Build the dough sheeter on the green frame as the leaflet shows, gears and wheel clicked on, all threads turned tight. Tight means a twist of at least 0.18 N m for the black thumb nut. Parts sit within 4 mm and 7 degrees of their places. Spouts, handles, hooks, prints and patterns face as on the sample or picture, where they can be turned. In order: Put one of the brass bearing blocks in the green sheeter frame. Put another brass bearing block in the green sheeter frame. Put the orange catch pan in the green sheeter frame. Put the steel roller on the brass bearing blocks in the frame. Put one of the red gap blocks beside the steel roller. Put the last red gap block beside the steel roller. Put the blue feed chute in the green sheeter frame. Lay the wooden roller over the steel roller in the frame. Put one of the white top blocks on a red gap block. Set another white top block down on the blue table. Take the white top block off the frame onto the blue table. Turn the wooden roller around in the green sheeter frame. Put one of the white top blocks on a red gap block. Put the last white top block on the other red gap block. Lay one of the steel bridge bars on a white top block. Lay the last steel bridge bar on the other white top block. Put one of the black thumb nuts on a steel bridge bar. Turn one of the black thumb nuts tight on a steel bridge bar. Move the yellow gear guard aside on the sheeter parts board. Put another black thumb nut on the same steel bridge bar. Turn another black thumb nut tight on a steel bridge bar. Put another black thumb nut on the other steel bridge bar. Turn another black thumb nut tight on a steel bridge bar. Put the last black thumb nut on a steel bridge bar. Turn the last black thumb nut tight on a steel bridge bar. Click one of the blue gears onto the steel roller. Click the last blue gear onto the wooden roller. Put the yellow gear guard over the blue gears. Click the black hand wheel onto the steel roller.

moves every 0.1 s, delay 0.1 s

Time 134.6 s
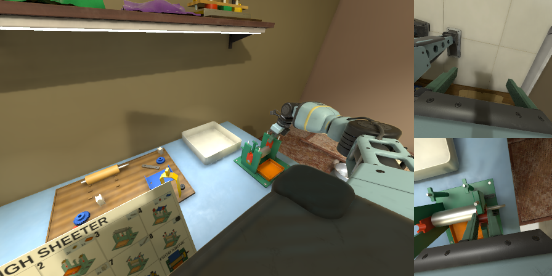C536 R594622413487597519582500557020e608558327 L436760181501600500417501444110e445630167

hold
hold
hold
hold
hold
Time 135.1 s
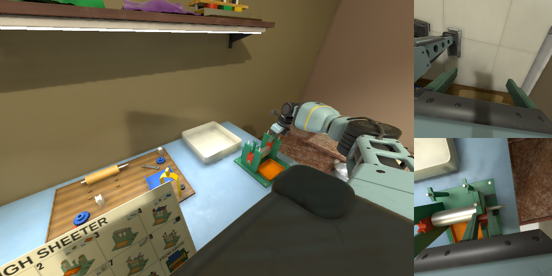C536 R594622412487598518582500557020e607558326 L436760181501600500417501444110e445630166

R498501499
R498502499
R498503499
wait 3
R499503500
hold
hold
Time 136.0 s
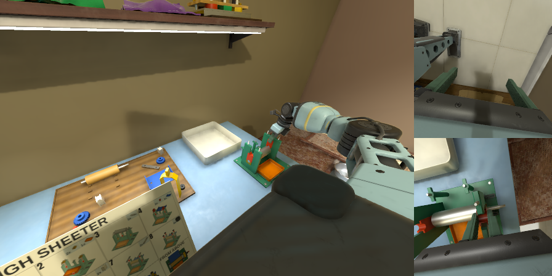C536 R594622412487598518582500557020e608558327 L436760181501600500417501444110e445630166

R500503500
R499503500
hold
R498503500
hold
R499503501
R500503500
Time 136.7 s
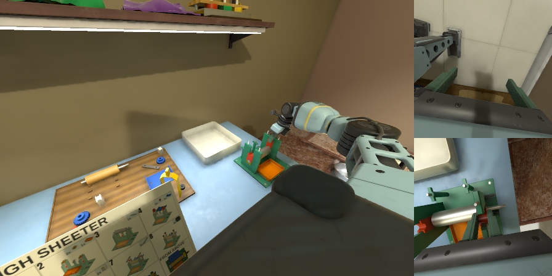C536 R594622412487598518582500557020e607558327 L436760181501600500417501444110e445630166

hold
R500503499
R499503498
hold
hold
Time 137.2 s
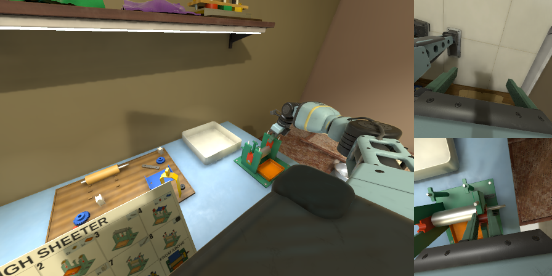C536 R594622412487597518582500557020e608557326 L436760181501600500417501444110e445630166

R498503498
R497503498
hold
R496504499
R496503500
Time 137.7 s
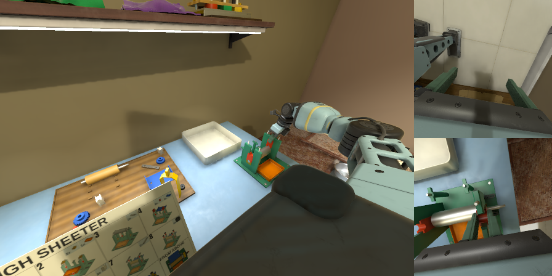C536 R594622412488597519582499557020e608557326 L436760181501600500417501444110e445630166

hold
R496503501
R497503501
R497503502
R498503502
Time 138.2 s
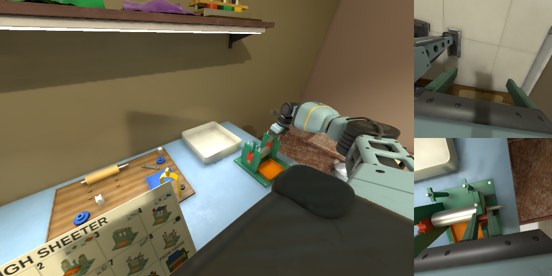C536 R594622412488598518582500557020e607558327 L436760181501600500417501444110e445630166

hold
R499503502
R500503502
hold
R500503501
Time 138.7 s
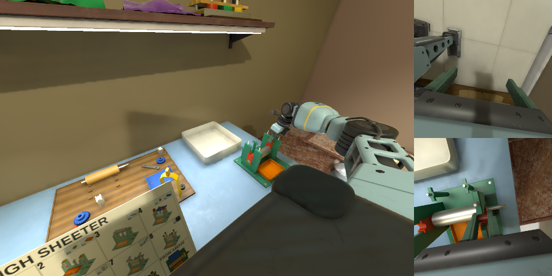C536 R594622413487598517582501557020e607558327 L436760181501600500417501444110e445630166

R501503500
R502503500
R501503499
R501503498
R501503497
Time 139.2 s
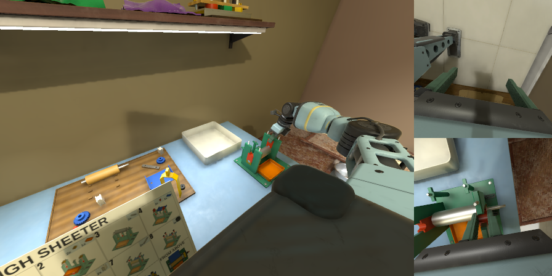C536 R594622412487597518582501557020e608558327 L436760181501600500417501444110e445629166

hold
R500504496
R499504496
R498504496
hold
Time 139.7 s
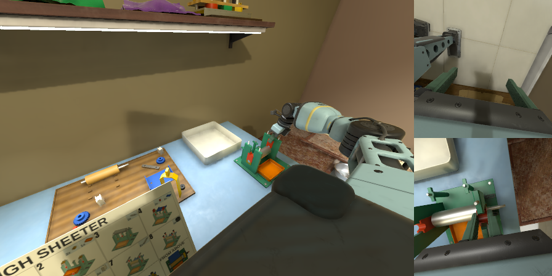C536 R594622412487597519582500557020e609557326 L436760181501600500417501444110e445629166

R499503497
R499503499
R500504500
R500503501
R501503501499500500500
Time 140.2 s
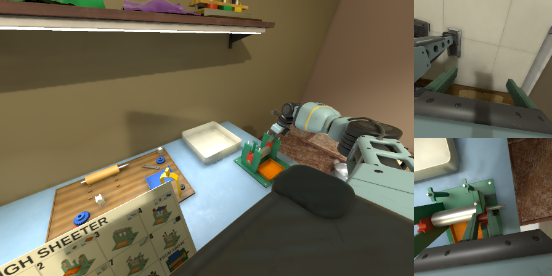C536 R594622412487597518582500557020e608558326 L436760181501600500417501444110e445630166

R501503501
hold
R501503501
hold
R500504502
hold
R499503503
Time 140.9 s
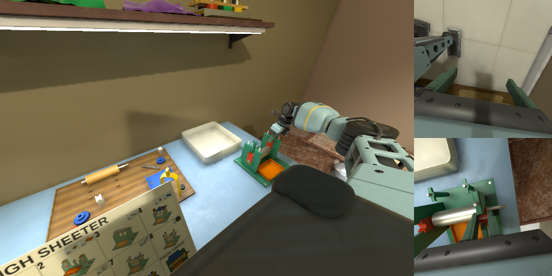C536 R594622413487598517582501557020e607558327 L436760181501600500417501444110e445630166

R499503504
R499503505
R499503506
hold
R499503504500500500500
R499504502500500501500
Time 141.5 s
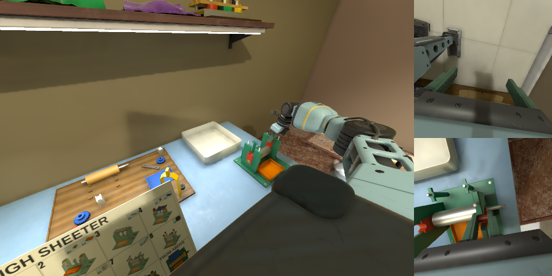C536 R594622413487598517582501557020e606558328 L436760181501600500417501444110e445630167

R499503501499500501500
R499502499
R499501498499499501500
R499500498
R500501497
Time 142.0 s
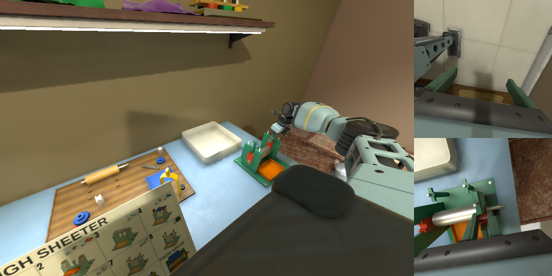C536 R594622412486598516582502557020e607558327 L436760181501600500417501444110e445629166

hold
R500502498499500501500
R500503498
R500503498499501500500
R504504499
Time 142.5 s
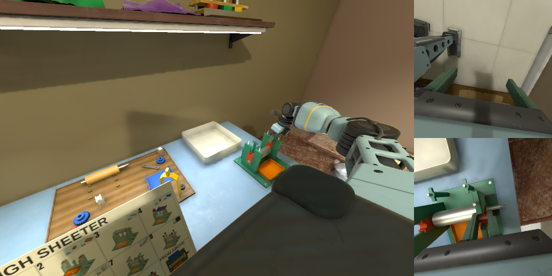C536 R594622412486597517582502557020e607558327 L436760181501600500417501444110e445630166

R506504499
hold
R507504498
R508504498
R509504498
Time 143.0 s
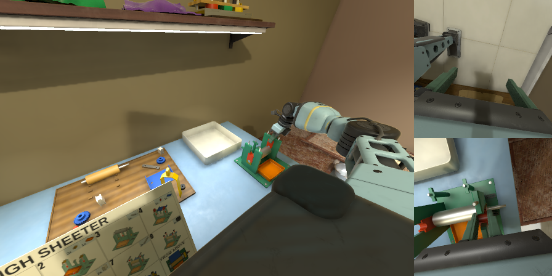C536 R595622412485597517582502557020e608558327 L437760181501600500417501444110e445629166

R510504497
R507504498499501500500
R505504498
R504503499499500500500
R503502499
R502501499500499500500
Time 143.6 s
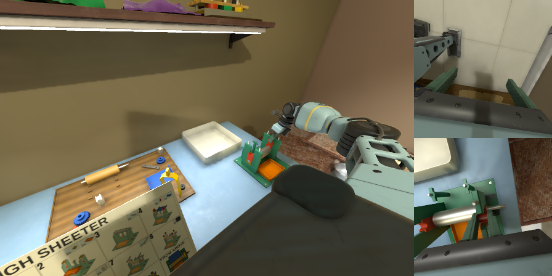C536 R594622412485597517582503557020e608558327 L437760181501600500417501444110e445630166

R502500500
R501500500
R500501500
R500502500499500500500
R500503500499501500500
R500504500
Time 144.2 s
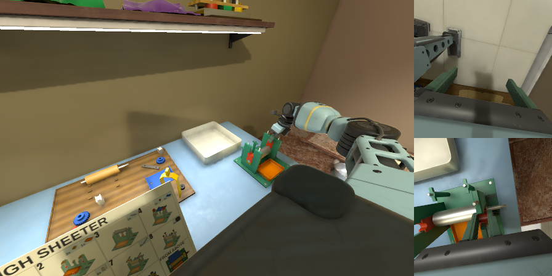C536 R594622412485597517582503557020e607558327 L436760181501600500417501444110e445630166

hold
hold
R499504499
R499503498
hold
R498504497499501501500
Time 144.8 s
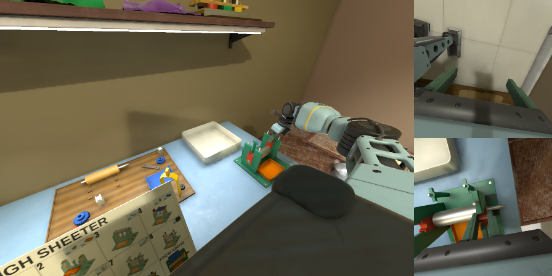C536 R594622412485597518582502556020e608558326 L436760181501600500417501444110e445630166

R497503496
R496503496
R495503496499500501500
R496502497499498501500
R497500499499497501500
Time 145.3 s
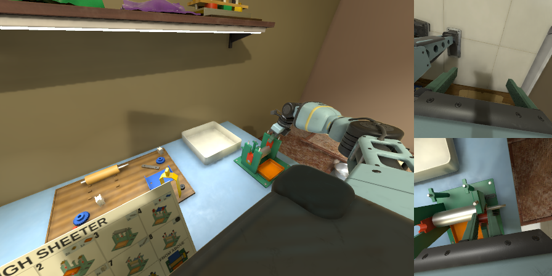C536 R594622412486597518583501556020e608558326 L436760181501600500417501444110e445629166

R498500500498497501500
R499501501499497502500
R499502502
R500502502499500501500
R500503502499501501500
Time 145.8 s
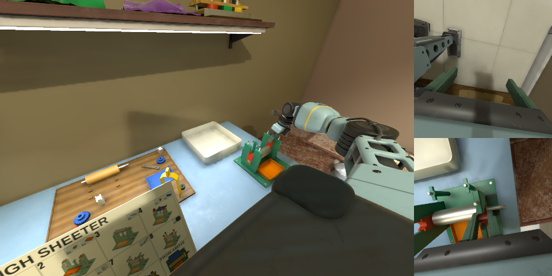C536 R594622413485597517581502559020e607558327 L436760181501600500417501444110e445630166

R500503501500502501500
R500503500500502500500
R499503501
R498504502
hold
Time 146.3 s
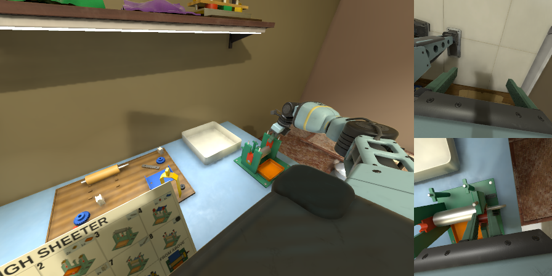C536 R594622412485597517582503556020e607558327 L436760181501600500417501444110e445630166

R497503501
R496503502
R495503503
R495503504
R494503504
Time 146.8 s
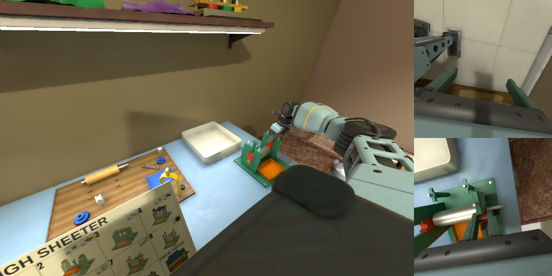C536 R594622413486598516583503556020e606558328 L436760181501600500417501444110e445630167

R493503505
R494502504501499501500
R495500503501498501500
R496499502501497501500
R497500500
R497502500501498501500
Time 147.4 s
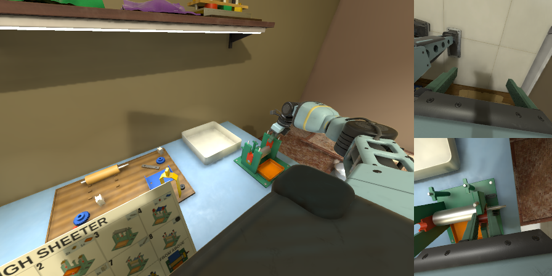C536 R594622412485598516581502558020e607558327 L436760181501600500417501444110e445629166

R497503500
R497504500500500501500
R498504500 L500500500
hold
R499504500499500501500
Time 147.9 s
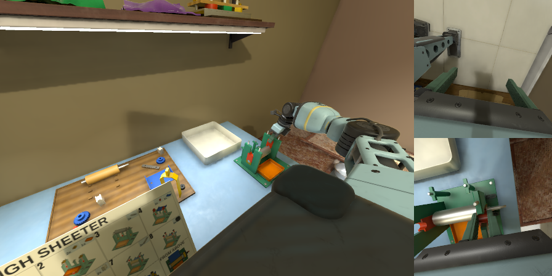C536 R594622412485597517581502558020e607558327 L436760181501600500417501444110e445630166

R500504500
hold
R499503501500500500500
hold
R500504502
R501503503
R501503504
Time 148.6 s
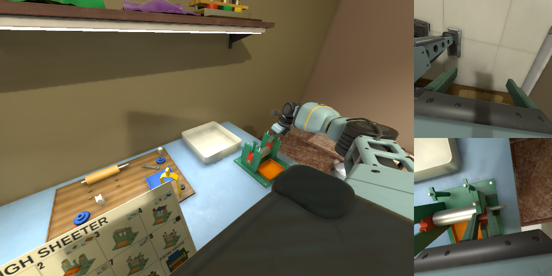C536 R594622413484597517582503558020e607558327 L436760181501600500417501444110e445630167

hold
R502504505500500500500
R503504504
R502504503
R502503501501501500500
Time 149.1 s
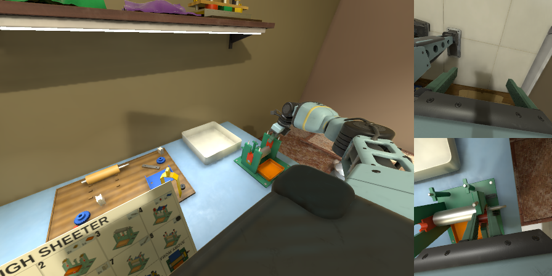C536 R594622413484597516582504557020e606559328 L437760181501600500417501444110e445630167

R501504499501502500500
R501504498
R500503498
R500500500
R500501500499499500500
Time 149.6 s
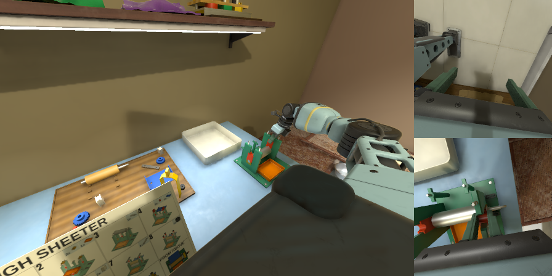C536 R594623412485597518583503556020e608558326 L436760181501600500417501444110e445629166

R500502500500499501500
R500503500
R500504500500500501500
R500504500
R500503500499500501500
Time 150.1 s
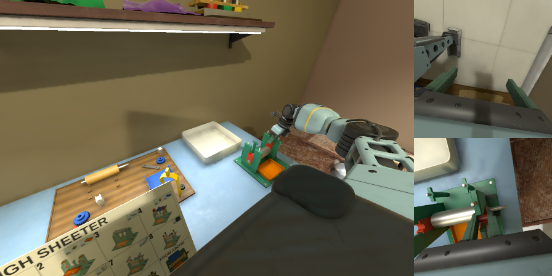C536 R594624412484597518582504557020e607559327 L436760181501600500417501444110e445629166

R499502500499499501500
R499502500
R499503500500499501500
hold
R499503500
R499503500
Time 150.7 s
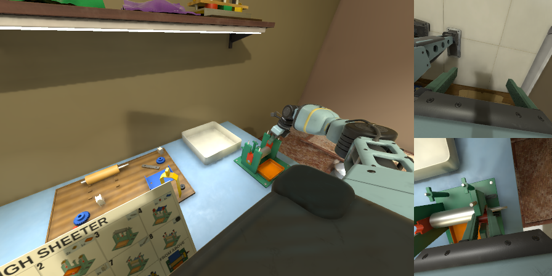C536 R594625412483597518582504557020e607559327 L436760181501600500417501444110e445629166

R499503500500500501500
R499503500
R499503500500500500500
hold
R500502500
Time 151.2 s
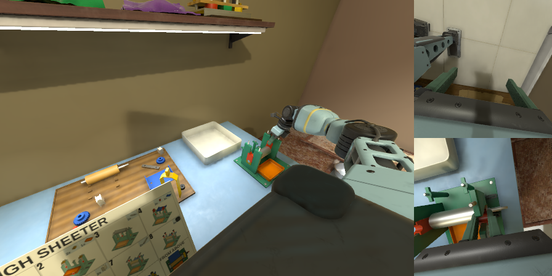C536 R594626412483597518582504557020e607560327 L436760181501600500417501444110e445629166

R500501500
R499502500
R499502500500500501500
R499503500
R499503500499500501500
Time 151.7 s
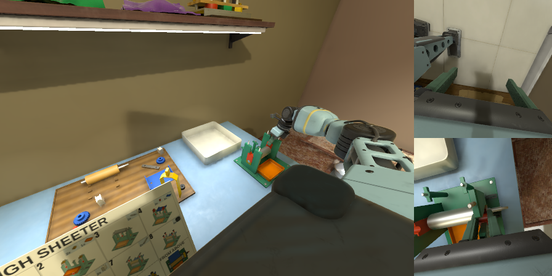C536 R594627412483597518582504557020e607560327 L436760181501600500417501444110e445629166

R499504500499499501500
hold
R499504500
R500504500
R500504500500500500500
hold
R500503500
R500500501
hold
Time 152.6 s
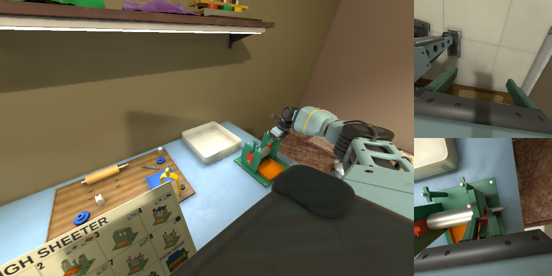C536 R594628412483597518582504557020e607560327 L436760181501600500417501444110e445629166

hold
hold
hold
R500500500500500500510
R500500500500500500508
hold
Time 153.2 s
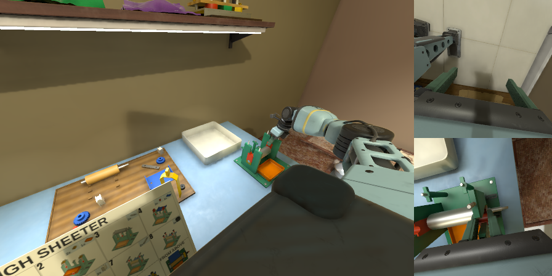C536 R594627412483597517582504557030e606560327 L436760181501600500417501444110e445629166

hold
R501499500
R501493500
R500483500
R500470500
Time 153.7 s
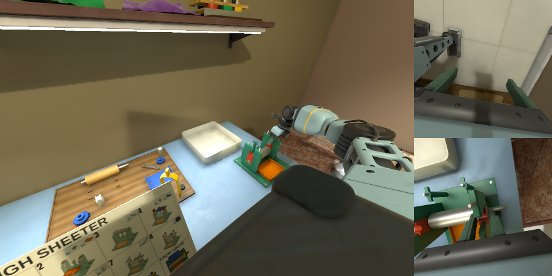C536 R594624412483597517582504557028e607559327 L436760181501600500417501444110e445629166

R499461500
R496460499500501500500
R490466498499501499500
R479476496498502499500
R467484494498503499500
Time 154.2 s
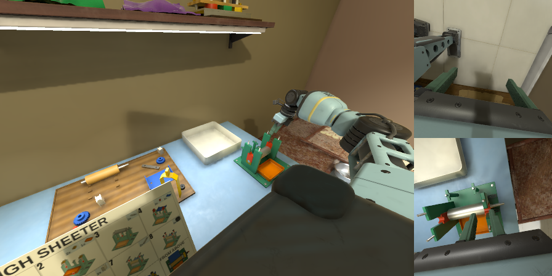C536 R591606411484597517583504556028e609555326 L436760181501600500417501444110e445629166

R457492492498503499500
R451499491497502499500
R449505491497502498500
R449508491498503498500e485503511
R450511491498503499500e483503512
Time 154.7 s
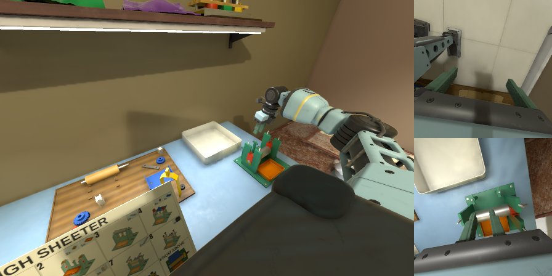C536 R566604407488598513586504551028e605556329 L436760181501600500417501444110e445629166

R450511491498503499500
R450512491497503499500
R450512491497503499487
R450512491498503498500
R450512490498503498500
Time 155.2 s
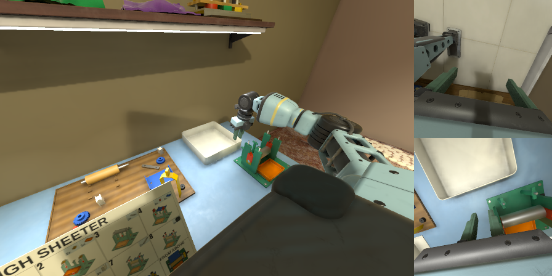C536 R539611402491599509589504546017e593559336 L436760181501600500417501444110e445630166

R450512491498503499500
R450512491498503499500e465505512
R450512491498503498500
R451511490498503498500
R451512489498503499500
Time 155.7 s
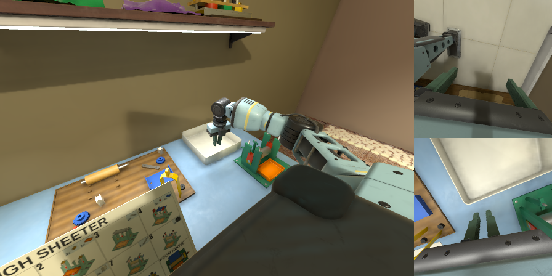C536 R511617397495600506591502540015e574563343 L437760180501600500417501444110e445629166

R451513489498503499500
R451514488498503498500
R452514487498503498500
R455514487499503499500e457503496
R460514487499502499500e461502494
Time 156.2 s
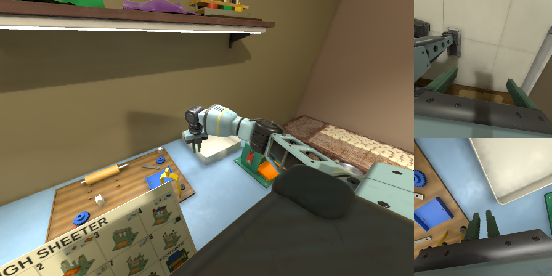C536 R484625390498600501594501535015e549567344 L436760180501600500417501444110e445629166

R471510490499502499500
R482508493
R492503497
R498501499
hold
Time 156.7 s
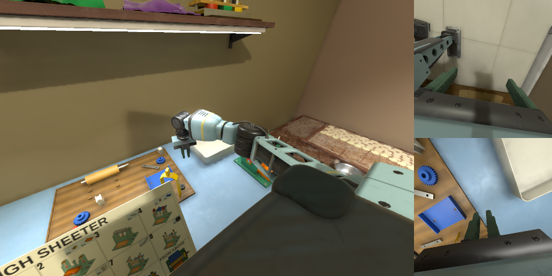C536 R473629387500600500595500532015e535568342 L436760181501600500417501444110e445630166

hold
B500501505
B500505518
B500511536
B500515551
B500517559
